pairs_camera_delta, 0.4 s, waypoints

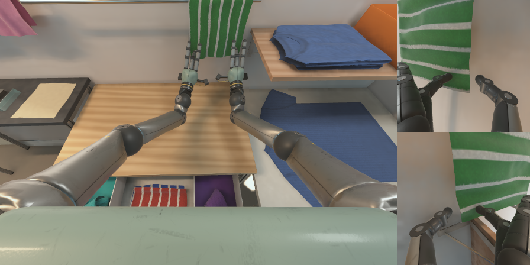R 172 -383 738, -4 -99 11, 0 -11 -99, 45, tips 0 -32 145, 23 103 129, 0 31 147, -23 102 129. L -16 -369 738, 25 -96 13, 0 14 99, 45, tips 0 32 145, 23 -101 131, 0 -30 147, -23 -103 129. Base. Head 0 57. Camera 1450, 0 -54 -84

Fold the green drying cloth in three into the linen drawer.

R: position x=-1 y=-1 z=-4 grip=-1 thumb thumb_x=+0 thumb_y=+1 thumb_z=+0 index index_x=+0 index_y=+0 index_z=+0 middle middle_x=+0 middle_y=-1 middle_z=+0 ring ring_x=+0 ring_y=+1 ring_z=+0 | L: position x=+0 y=-1 z=-4 grip=-1 thumb thumb_x=+0 thumb_y=-1 thumb_z=+0 index index_x=+0 index_y=-2 index_z=-2 middle middle_x=+0 middle_y=+1 middle_z=+0 ring ring_x=+0 ring_y=+0 ring_z=+0 | base forward=+0 left=+0 turn_left=+0.0 | head pan=+0.0 tilt=-0.1
